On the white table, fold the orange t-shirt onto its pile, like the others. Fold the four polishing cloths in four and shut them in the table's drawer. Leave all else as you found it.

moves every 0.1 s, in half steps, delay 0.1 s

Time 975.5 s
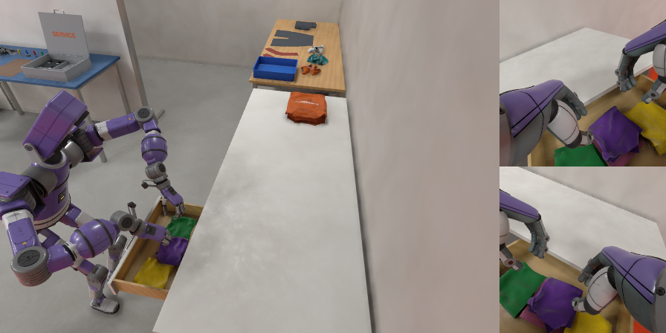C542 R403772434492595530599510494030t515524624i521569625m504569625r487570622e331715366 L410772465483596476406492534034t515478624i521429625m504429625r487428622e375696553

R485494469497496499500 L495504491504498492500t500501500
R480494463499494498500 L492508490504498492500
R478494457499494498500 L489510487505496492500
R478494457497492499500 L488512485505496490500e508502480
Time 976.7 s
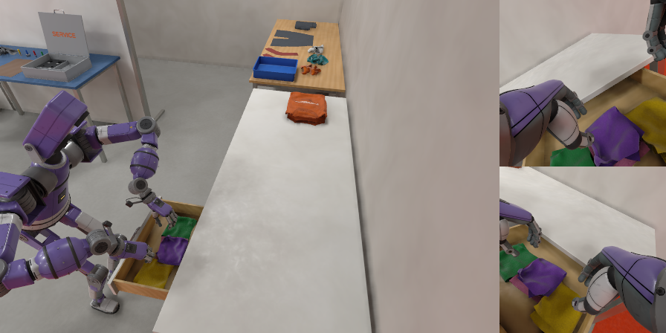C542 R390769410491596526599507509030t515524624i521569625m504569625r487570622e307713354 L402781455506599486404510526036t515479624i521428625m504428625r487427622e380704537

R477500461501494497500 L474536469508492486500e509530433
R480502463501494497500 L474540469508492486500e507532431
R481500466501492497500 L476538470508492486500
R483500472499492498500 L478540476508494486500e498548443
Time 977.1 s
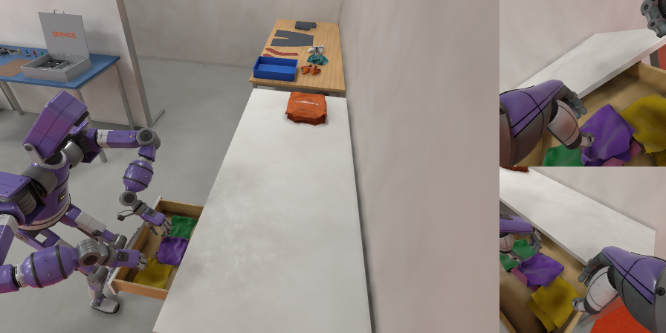C542 R385769402491596526599505514030t515524624i521569625m504569625r487570622e299713352 L397789449517598492404518521036t515479624i521428625m504428625r487427622e381711523

R485500478499492498500 L480542480506494487500e495560457
R489500483500494500500 L482544485505494490500e491572476
R493500486502494499500 L483542489501496491500e488572485
R492500490 L486544492499500492500e485570495
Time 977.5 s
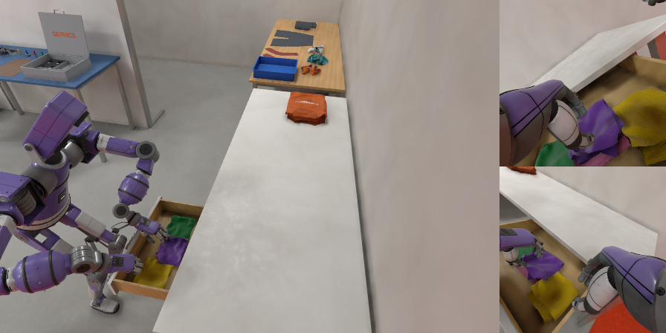C542 R383769398491596526598504519030t515524624i521569625m504569625r487570622e295712352 L394798445525597496405525518036t515479624i521428625m504428625r487427622e380725517

R493500492500498500500 L489546493499500492500e485564499
R495500493500498500500 L492544495500500494500e482560502
R496500495500496500500 L492538496499500496500e482554504
L496530500499500496500e487538505
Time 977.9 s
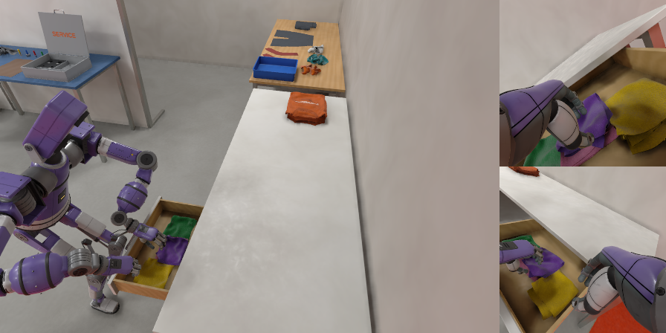C542 R381769396490596526598504521030t515524624i521569625m504569625r487570622e293712351 L392807444529596495406529518036t515479624i521428625m504428625r487427622e376737517

L496520501
L498510501
hold
hold
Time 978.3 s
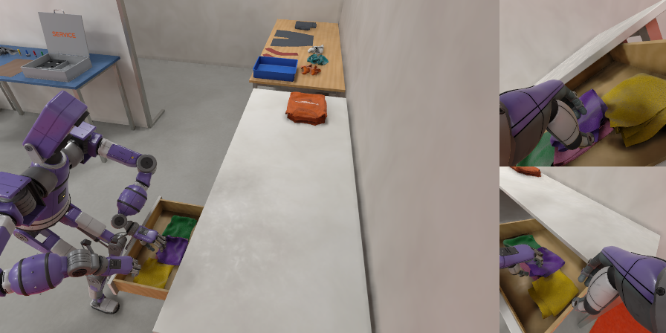C542 R381769396490596526598504522030t515524624i521569625m504569625r487570622e293712351 L391810444530595495406530518036t515479624i521428625m504428625r487427622e375740517

hold
L500500500
L500502500
L500506500
L500508500e495512504
L500508500e492518507
L500510500e492520507
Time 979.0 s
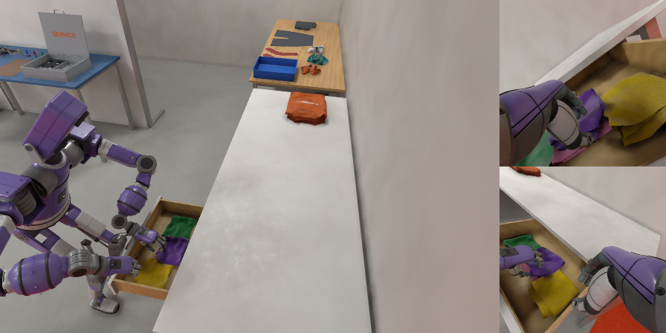C542 R381769396490596526598504522030t515524624i521569625m504569625r487570622e293712351 L391811444530595495406530518036t515479624i521428625m504428625r487427622e374742518

L500512500499500498500e493516505
L498512501e494512502
L500510500
L500510500
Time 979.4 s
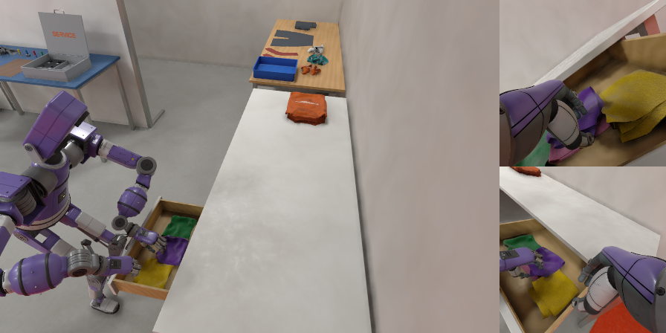C542 R381769396490596526598504522030t515524624i521569625m504569625r487570622e293712351 L391813444531595495407531518036t515479624i521428625m504428625r487427622e373745518

L498512501
L498512501
L500510500
L500508500498500501500
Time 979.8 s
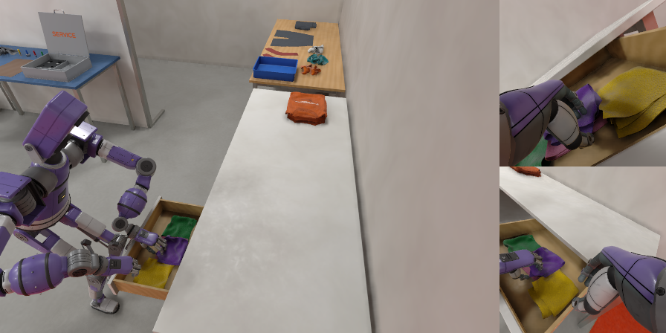C542 R381769396490596526598504522030t515524624i521569625m504569625r487570622e293712351 L391816444531595495407531518036t515479624i521428625m504428625r487427622e372747518

L499508498
L500500500500500500500
hold
hold
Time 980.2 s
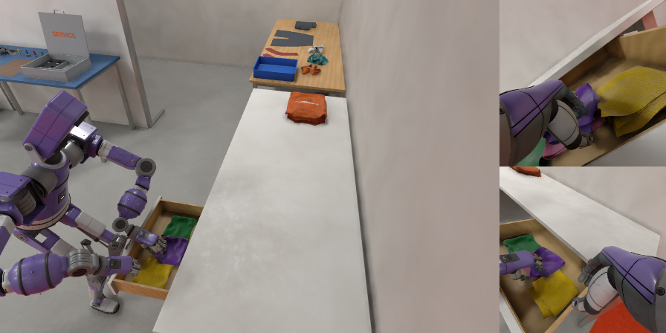C542 R381769396490596526598504522030t515524624i521569625m504569625r487570622e293712351 L391816444531595494407531518035t515478624i521428625m504428625r487427622e372747518

hold
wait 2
L502500499t500498500i500501500m500502500r500503500
L504498499t500495500i500504500m500505500r500506500
hold
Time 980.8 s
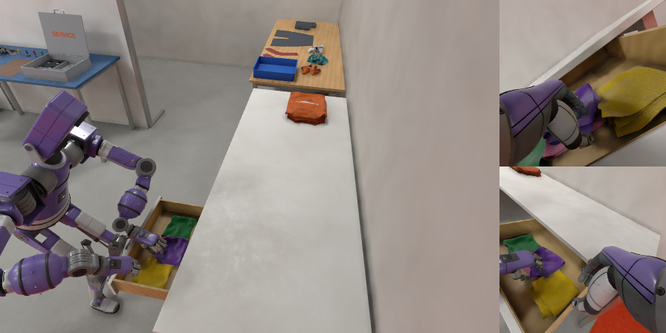C542 R381769396490596526598504522030t515524624i521569625m504569625r487570622e293712351 L391816444531595494407531518032t515477624i521429625m504430625r487430622e372747518

L504498500t500496500i500504500m500505500r500506500
L504498500t500496500i500504500m500505500r500506500
L504498500i500504500m500505500r500506500
L504500499t500496500i500504500m500505500r500506500
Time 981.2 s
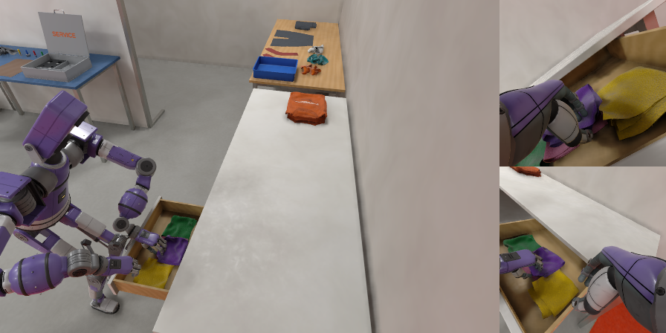C542 R381769396490596526598504522030t515524624i521569625m504569625r487570622e293712351 L392815444531595494407531518022t515472624i521434625m504436625r487437622e372746518

L504500499t500496500i500504500m500505500r500506500
L504498499t500496500i500504500m500505500r500506500
L504498500t500496500i500504500m500505500r500506500
L504498500t500496500i500504500m500505500r500506500
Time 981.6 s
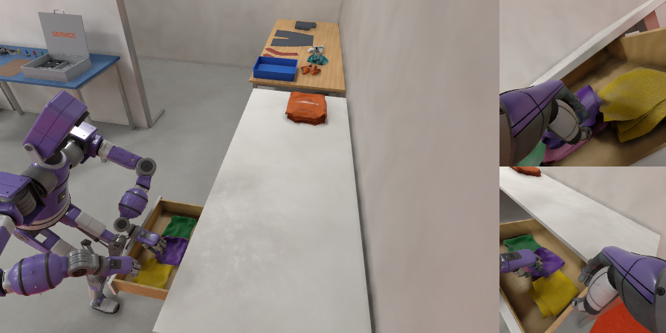C542 R381769396490596526598504522030t515524624i521569625m504569625r487570622e293712351 L393815444531595494407531518012t515468624i521439625m504442625r487444622e372746518

L504498499t500496500i500504500m500505500r500506499
Lt500496500i500504500m500505500r500506499
Lt500496500i500505500m500505500r500506500
Lt500495500i500505500m500505500
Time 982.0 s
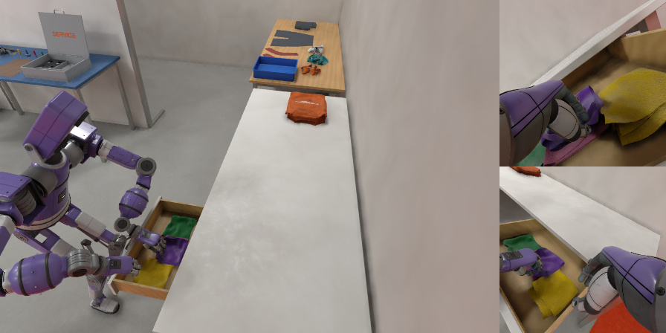C542 R381769396490596526598504522030t515524624i521569625m504569625r487570622e293712351 L394815444531595494407531518003t515463624i521444625m504448626r487451622e372746518

Lt500495500i500505500m500505500
Lt500494500i500505500
Lt500492499i500506499m500504499
Lt500493499m500503498
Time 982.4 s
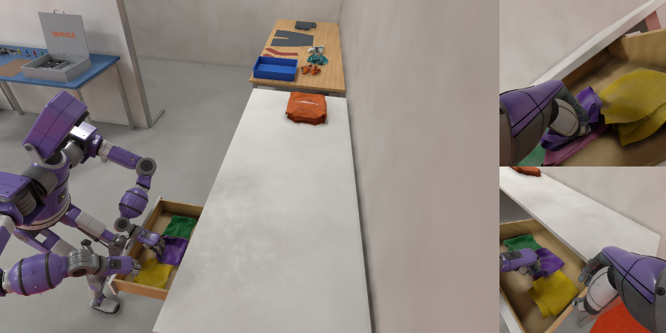C542 R381769396490596526598504522030t515524624i521569625m504569625r487570622e293712351 L393815444531595494407531518000t515462626i521447626m504449627r487453622e372746518

Lt502482493i499510496m500508496
Lt504468486i498518492m501512494
L502500499t505459478i498523488m502515492
L502496499
L503492497i495522489
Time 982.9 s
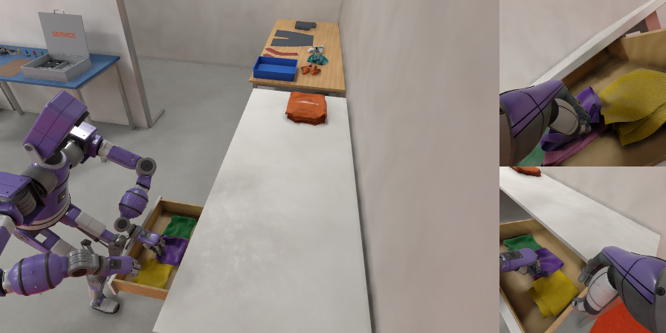C542 R381769396490596526598504522030t515524624i521569625m504569625r487570622e293712351 L394815444531595494407531518000t516461625i523448626m503452626r487453622e372746518

L503490497
L503488497499500503500t505461479
L505486496
L504486494i496523489
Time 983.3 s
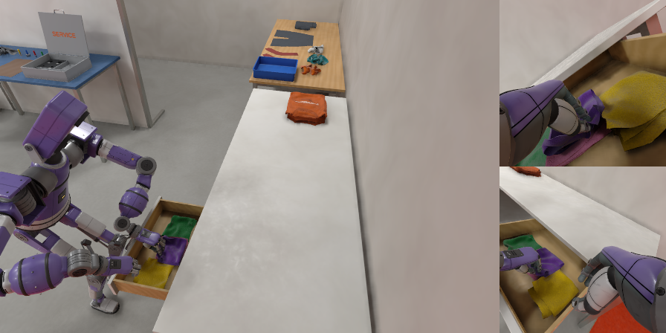C542 R381769396490596526598504522030t515524624i521569625m504569625r487570622e293712351 L394812443530595494406530518000t515460625i522448626m503452626r487453622e373745518

L504486494
L504484494
L505486496
L505488496i496523488e504488494
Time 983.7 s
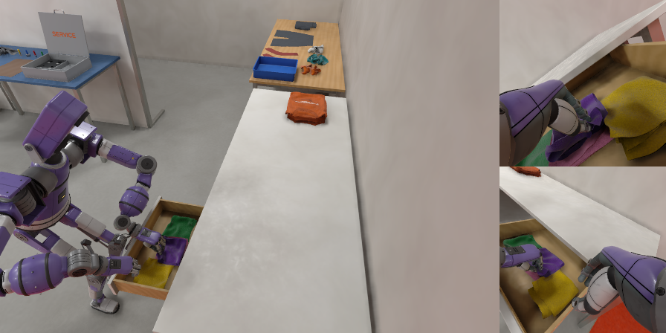C542 R381769396490596526598504522030t515524624i521569625m504569625r487570622e293712351 L395809442530595494406530518000t515460625i522448626m503452626r487453622e374743518

L505490496
L503492497
L501494497
hold
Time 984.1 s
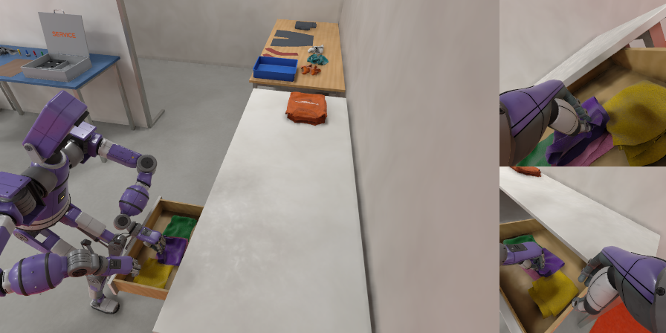C542 R381769396490596526598504522030t515524624i521569625m504569625r487570622e293712351 L396807441530595494406530518000t515460625i522448626m503452626r487453622e374741517

hold
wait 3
L504498499
L508496497
L512494493
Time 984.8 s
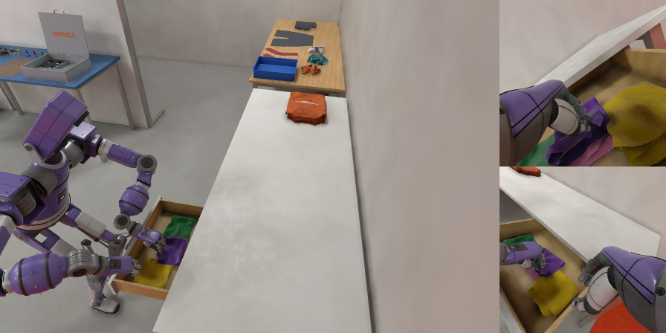C542 R381769396490596526598504522030t515524624i521569625m504569625r487570622e293712351 L397807441530595494406530518000t515460625i522448626m503452626r487453622e375741517

L514494493
L514494493
L514496491501500497500
L512498491
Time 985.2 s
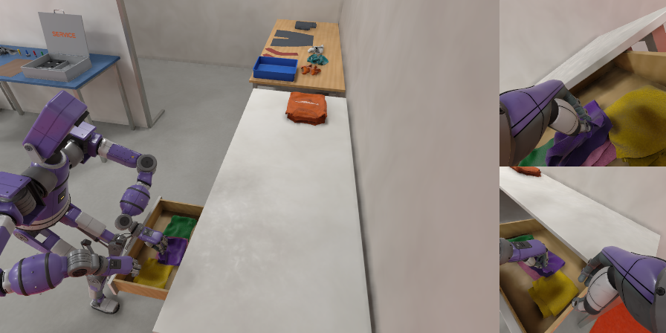C542 R381769396490596526598504522030t515524624i521569625m504569625r487570622e293712351 L400806439530595494406530518000t515460625i522448626m503452626r487453622e375740516

L507500491
L502502493
L498506494
L496510495
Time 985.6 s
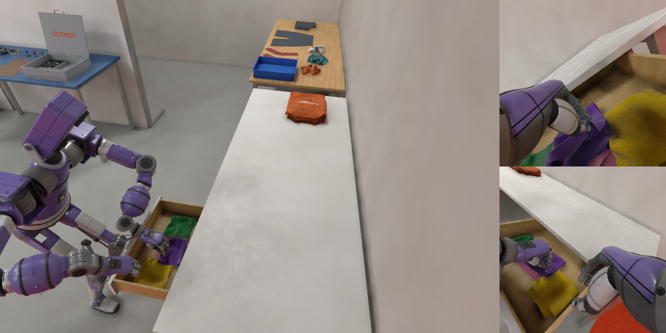C542 R381769396490596526598504522030t515524624i521569625m504569625r487570622e293712351 L401806438531595494407531518000t515460625i522448626m503452626r487453622e374741515

L496516495
L494518496e497506491
L492516496
L493512498
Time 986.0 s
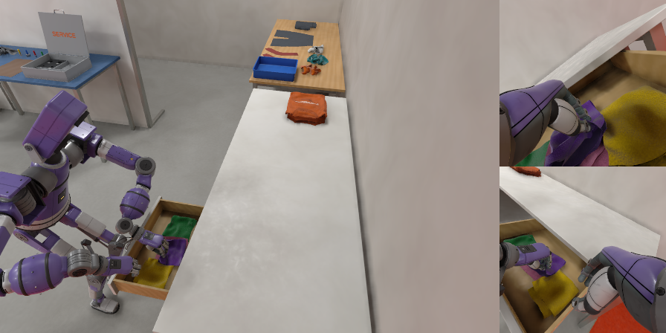C542 R381769396490596526598504522030t515524624i521569625m504569625r487570622e293712351 L400809437531595494407531518000t515460625i522448626m503452626r487453622e373743513

L494512500
L496510500
L497506499
L498502501
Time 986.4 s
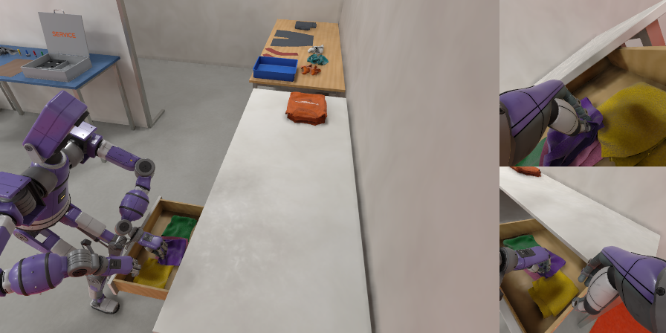C542 R381769396490596526598504522030t515524624i521569625m504569625r487570622e293712351 L399811436531595494407531518000t515460625i522448626m503452626r487453622e373744512

hold
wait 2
Lt504465482i497520490m502509494r500498500
Lt502483492i498506497m501497498r500489501
L498498501t500506498i499490499m500485499r500485500
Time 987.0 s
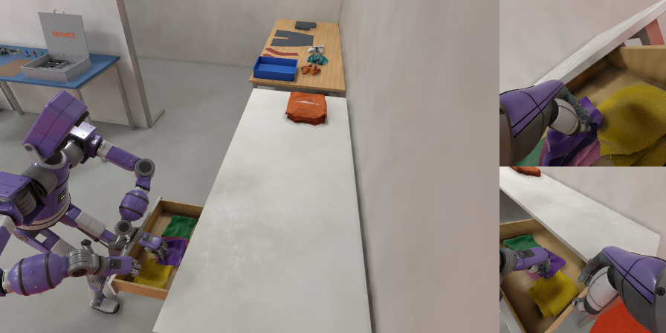C542 R381769396490596526598504522030t515524624i521569625m504569625r487570622e293712351 L398811437531595494407531518000t515460625i522447626m502452626r487453622e373744513

Lt500515499i500485500m501481500r500484500
Lt500519500i500483499m502482500r501491499
L498500501t500513501i500490500m501490501r500491499
L498498501t500505500i500498499m501497500
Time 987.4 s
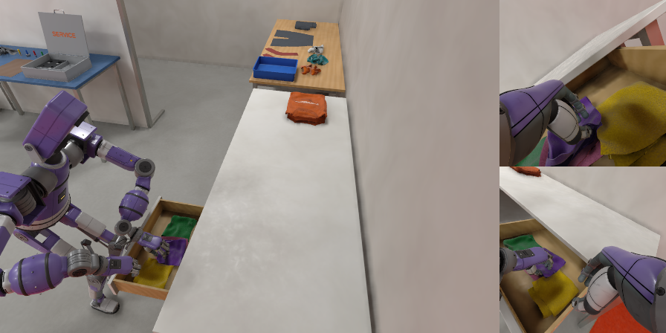C542 R381769396490596526598504522030t515524624i521569625m504569625r487570622e293712351 L398811437531595494407531518026t515473624i521432625m504432625r487436622e373744513

Lt500500501i500501500r500496500
L499498503t500499500
hold
hold
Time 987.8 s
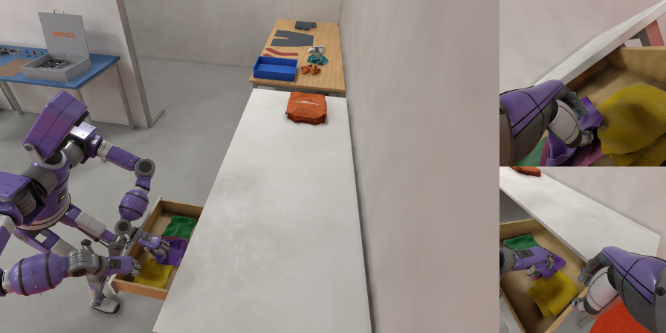C542 R381769396490596526598504522030t515524624i521569625m504569625r487570622e293712351 L398811437531595494407531518029t515475624i521431625m504431625r487431621e373744513

hold
L496496500
L492492501499500503500
L489488504
L487484505
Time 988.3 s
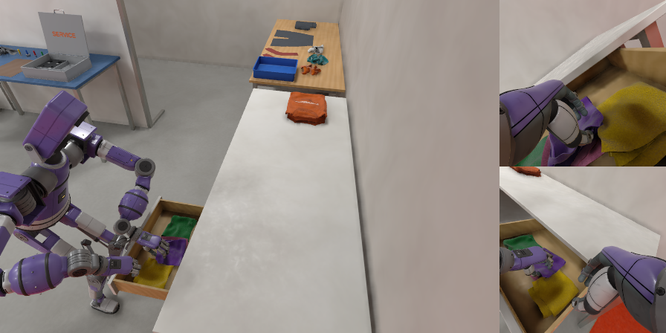C542 R381769396490596526598504522030t515524624i521569625m504569625r487570622e293712351 L396810437530595494406530518028t515475624i521431625m504431625r488431622e373743514

L485480506
L486478507e508486504
L486476509
L489474510
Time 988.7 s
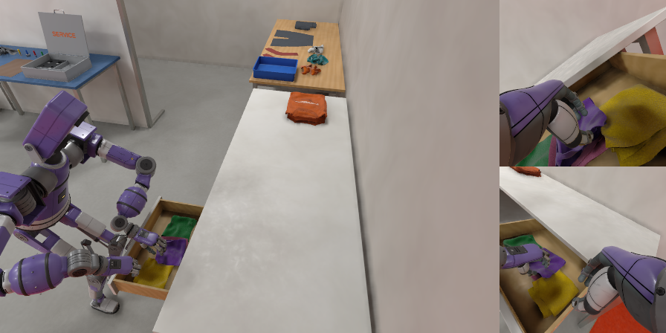C542 R381769396490596526598504522030t515524624i521569625m504569625r487570622e293713351 L393805439530595494406530518028t515475624i521431625m504431625r488431622e375741515

L489472510
L490472512
L490474512
L488474513
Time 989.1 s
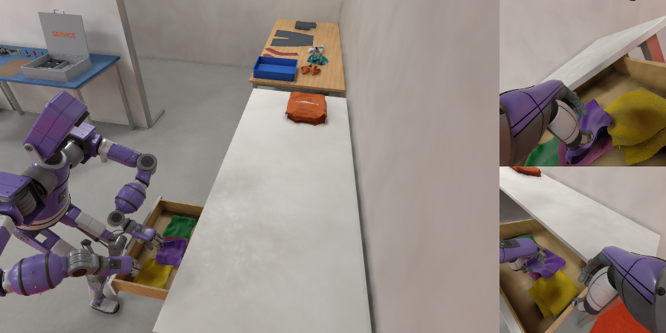C542 R381769396490596526598504522030t515524624i521569625m504569625r487570622e293712351 L391799441530595494406530518028t515475624i521431625m504431625r488431622e376739518

L487474511
L487474511e506484504
L489476510
L489476510
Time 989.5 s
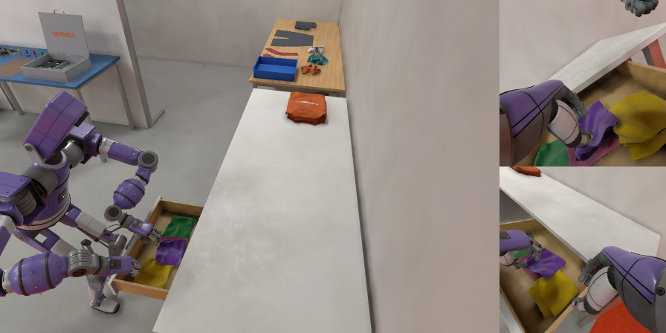C542 R381769396490596526598504522030t515524624i521569625m504569625r487570622e293712351 L388794444530595494406530518028t515475624i521431625m504431625r488431622e377736520

L489476510
L488480509
L491486505
L495490504
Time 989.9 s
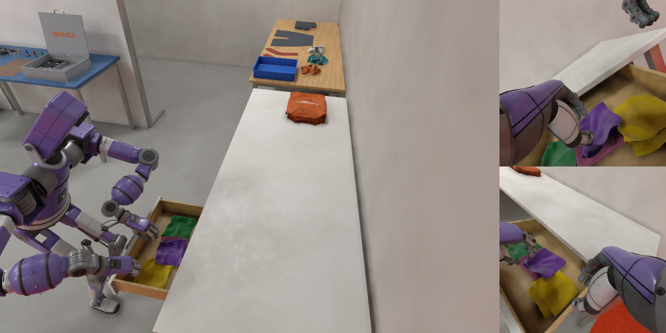C542 R381769396490596526598504522030t515524624i521569625m504569625r487570622e293712351 L386789446530595494406530518028t515475624i521431625m504431625r488431622e377735521

L499494503
hold
hold
hold
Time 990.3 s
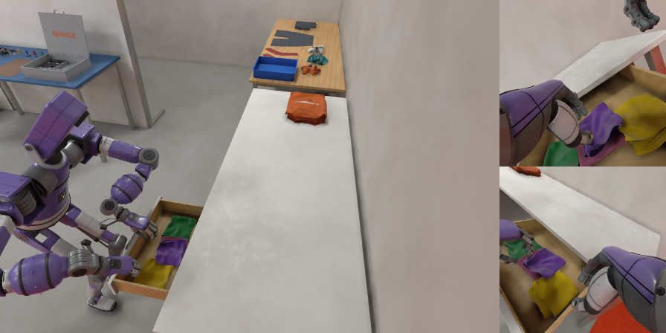C542 R381769396490596526598504522030t515524624i521569625m504569625r487570622e293712351 L385788446530595494406530518028t515475624i521431625m504431625r488431622e377734521

hold
B496500500
B484500500
B468500500
B454500499
B449500499
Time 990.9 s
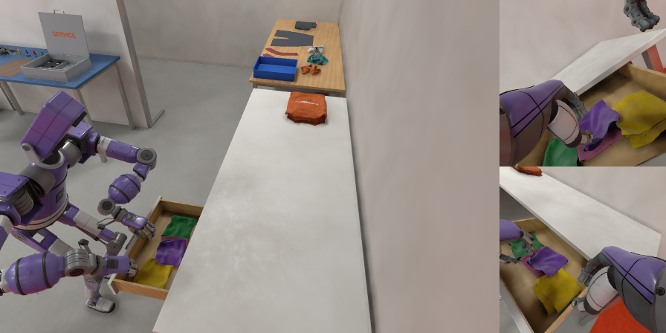C542 R373770398490596526598504522030t515524624i521569625m504569625r487570622e282712354 L377788448529595494406530518028t515475624i521431625m504431625r488431622e366734524

B452500500
B465500500
B481500500
hold
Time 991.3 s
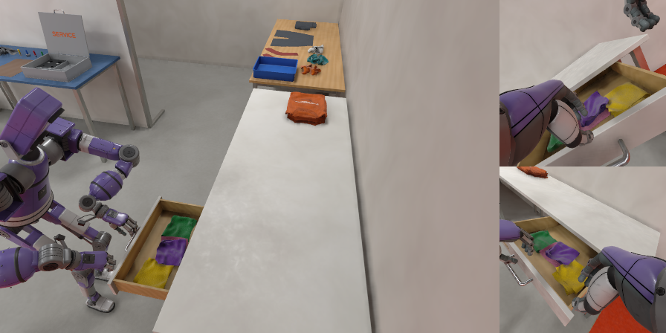C542 R354769401491596526598504521030t515524624i521569625m504569625r487570622e266712357 L358788451530595494407531518028t515475624i521431625m504431625r488431622e350735527

hold
hold
hold
hold
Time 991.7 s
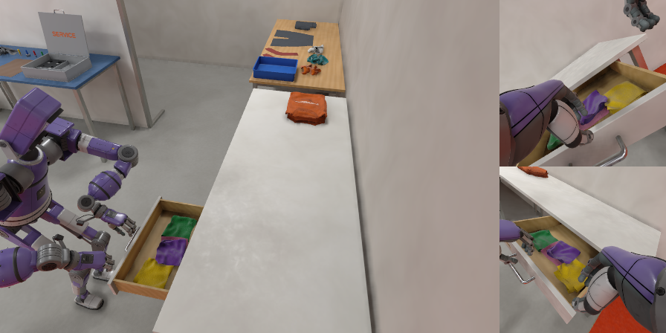C542 R355769401490596526598504521030t515524624i521569625m504569625r487570622e267712357 L359788451530595494406530518028t515475624i521431625m504431625r488431622e351735526

hold
hold
L493502505t500498500i500503500m500503500r500503500
L486504507499500498500t500496500i500504500m500504500r500505500
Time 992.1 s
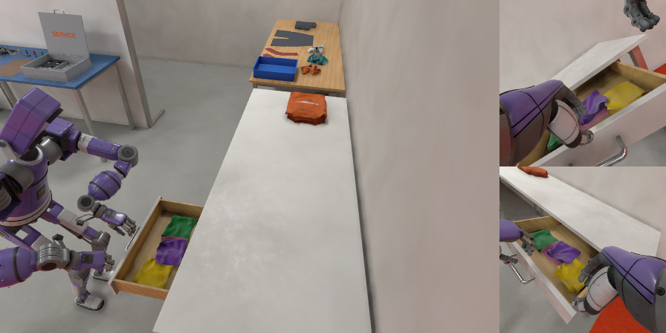C542 R354769401490596526598504521030t515524624i521569625m504569625r487570622e266712357 L358788451530595494406530518028t515475624i521431625m504431625r488431622e351735527

L476508511499500496500i500504500m500504500
L471512515500500494500t500496500i500504500m500505500r500505500
L468516518500500494500t500497500i500504500m500505500r500505500
L468520518500500494500t500497500i500505500m500505500r500505500e494516496
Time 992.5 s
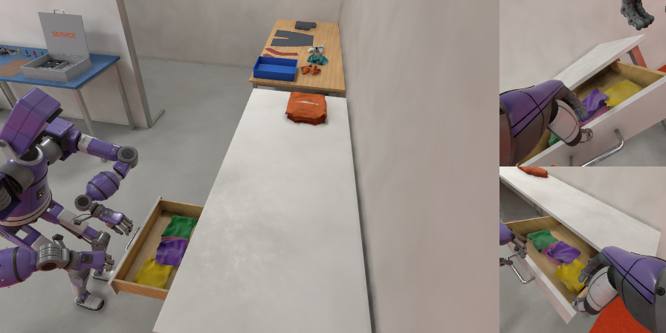C542 R354769401490596526598504521030t515524624i521569625m504569625r487570622e266712357 L353790454533594493407534518019t515470624i521436625m504437625r488437622e349738527

L470524517500500494500t500497500i500505500m500505500r500505500
L478526515500500494500t500497500i500505500m500505500r500505500
L483530513500500494500t500496500i500505500m500505500r500505500
L485536512500500494500i500505500m500505500r500505500
